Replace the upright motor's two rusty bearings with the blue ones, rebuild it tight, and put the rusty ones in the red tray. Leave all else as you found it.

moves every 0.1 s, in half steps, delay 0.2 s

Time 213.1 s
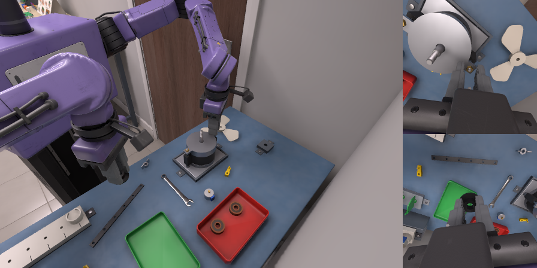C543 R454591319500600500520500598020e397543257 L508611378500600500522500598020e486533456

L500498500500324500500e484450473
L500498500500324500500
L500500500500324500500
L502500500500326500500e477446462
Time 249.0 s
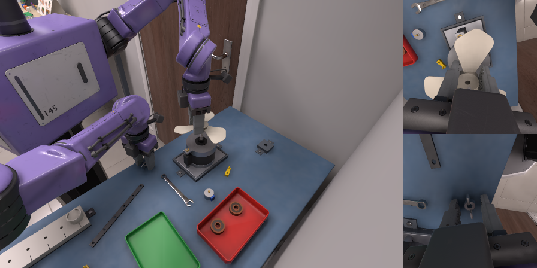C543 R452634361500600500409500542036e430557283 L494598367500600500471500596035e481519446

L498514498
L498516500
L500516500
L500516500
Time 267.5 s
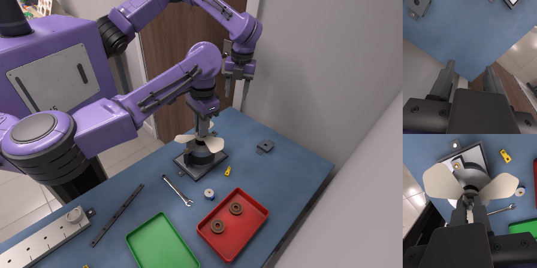C543 R498603368500600500550500413014e440557307 L529599411500600500404500528049e474524471

hold
R500500500500500500500
hold
hold
hold
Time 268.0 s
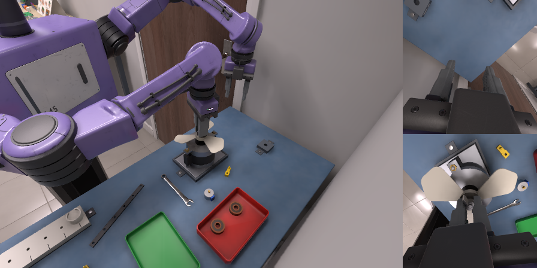C543 R498603369500600500543500410014e440557307 L529599411500600500404500528049e474524471

R500500500500500500534
hold
hold
hold
hold
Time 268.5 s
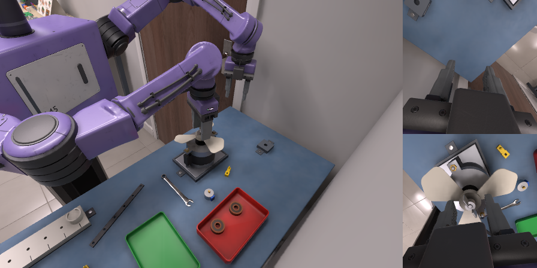C543 R498603369500600500543500410048e440557307 L529599411500600500404500528049e474524471

R500502500500470500500
R500504498500424500500
R500504498500380500500
R500504500502350500500
R498502500502338500500
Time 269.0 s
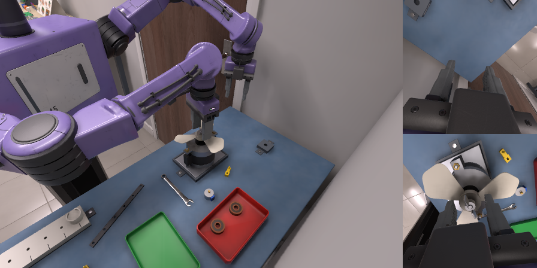C543 R498604369500600500559500419048e440557307 L529599411500600500404500528049e474524471

R500500500502332498500
R498500500500332498500
R500498500500330498500
R498498500500330498500
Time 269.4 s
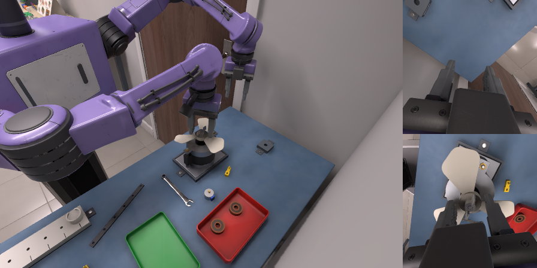C543 R498604369500600501599500486048e440553307 L529599411500600500404500528049e474524471

R500498500500330500500
R500498500500330500500
R500498500500330498500
R500498500500330498500
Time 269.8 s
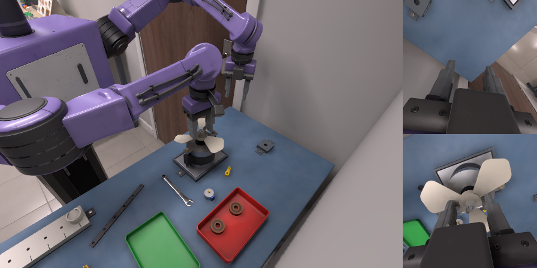C543 R498604368500600500575500566048e440549307 L529599411500600500404500528049e474524471

R500500500500330498500
R500500500500330500500
R500500500500330500500
R500498500500330500500
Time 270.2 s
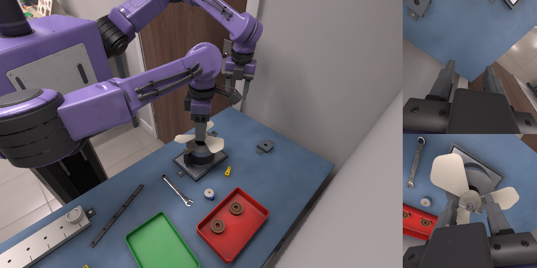C543 R498604368500600500499500600048e440546308 L529599411500600500404500528049e474524471

R500498500500330500500
R500498500502330498500
R500498500502330498500
R498500500502330500500
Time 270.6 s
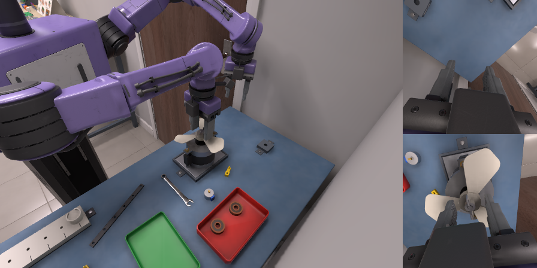C543 R498604369500600500423500564048e439544308 L529599411500600500404500528049e474524471

R500500498500330498500
R498498500500330500500
R500498500500330498500
R498498500500330500500
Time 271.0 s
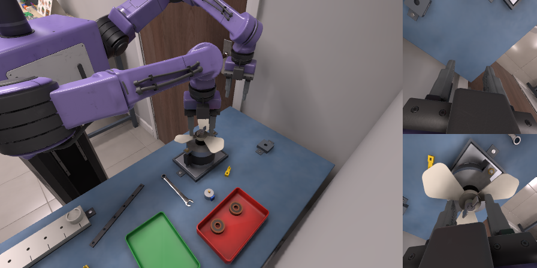C543 R498604368500600500401500484048e439542309 L529599411500600500404500528049e474524471

R500500500500330498500
R500500500500330500500
R500500500500330498500
R500500500500360500500
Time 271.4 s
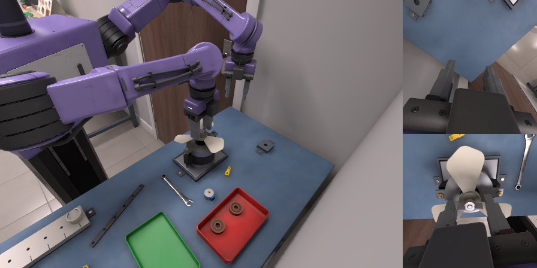C543 R498604368500600500448500415048e439540309 L529599411500600500404500528049e474524471

R500500500500406500500
hold
hold
hold
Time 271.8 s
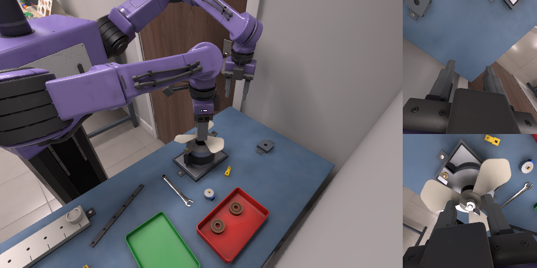C543 R498604368500600500513500401048e438539309 L529599411500600500404500528049e474524471

hold
hold
R500498500500500500460 L500500500500498500535
R500498500500500500460
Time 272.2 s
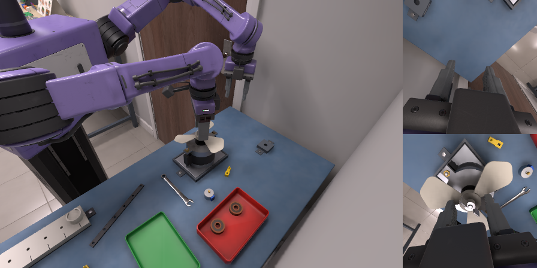C543 R498604368500600500518500402048e438539310 L529599411500600500404500528049e474524471

R498498500500500500469
hold
hold
R500500500500530500500 L478502485481498503500
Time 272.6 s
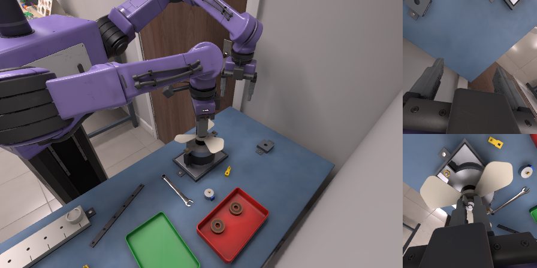C543 R498604368500600500518500402014e438539310 L529599411500600500404500527084e474524471

R500504500500578500500 L445504462454494512500
R500504500500624500500 L403508433419488519500
R500506500500654500500 L367506412389484526500
R500506500500666500500 L362506393375482526500
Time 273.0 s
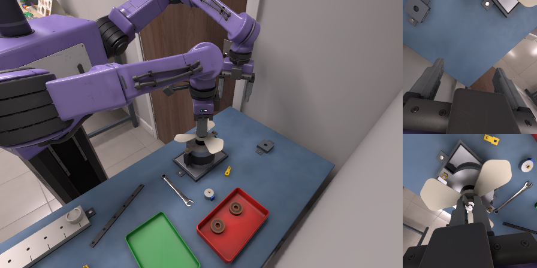C543 R498604368500600500500500400014e438539310 L525599408497599490403500526084e473525474

R500506500500672500500 L378502379375482524500
R500506498500674500500 L412504382400486518500
R498506498500674502500 L446506397435490513500
R498506498502674502500 L473518423
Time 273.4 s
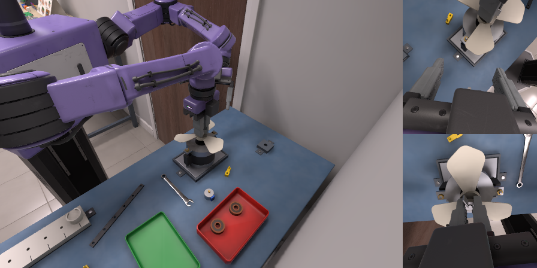C543 R498604369500600500427500432014e439540309 L506601394489576436402501517084e462547493

R498506498500674502500 L487536448
R498506498500674502500 L494540469
R498506498500674502500 L498532486
R498506500500674502500e503522494
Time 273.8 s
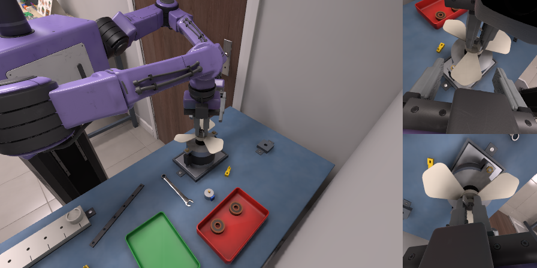C543 R498604368500600501401500512014e439542308 L501604382489561421401500514084e462551494

R498506500500674502500
R498506500500674502500 L500502498
R498506500500676502500
R498506500502676502500
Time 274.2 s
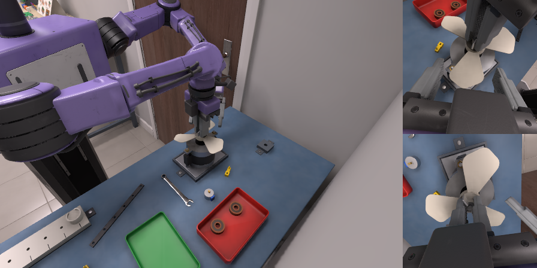C543 R498604369501600500446500584014e439544308 L501607381489560421401500514084e464549492

R498506500502676502500
R498506500502674502500
R498506500502674502500
R498506500502674502500
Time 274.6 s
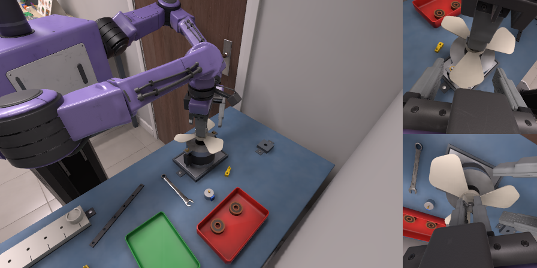C543 R498604368501600500531500595014e439546307 L501607381489560421401500514084e464549492

R498506498500674502500
R498506498500674502500
R498506500500674502500
R500506500499674504500
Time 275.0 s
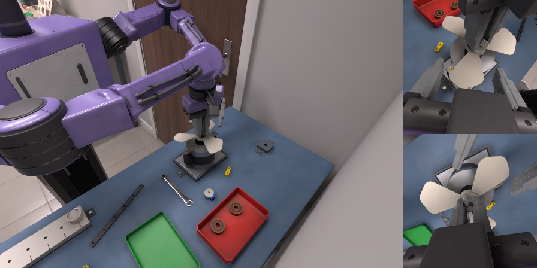C543 R498604369501600501593499537014e440549307 L501607381489560421401500514084e464549492

R500506500499674504500
R500506500500644502500
R498506500500596502500
hold
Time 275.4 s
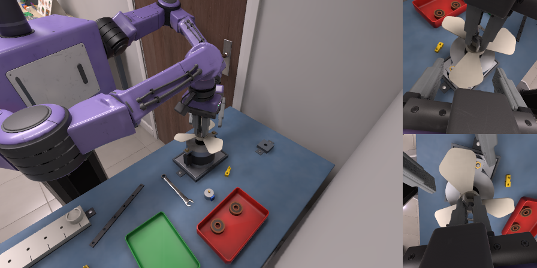C543 R498604369501600500588500453014e440553307 L501607381489560421401500514084e464549492

hold
hold
hold
hold
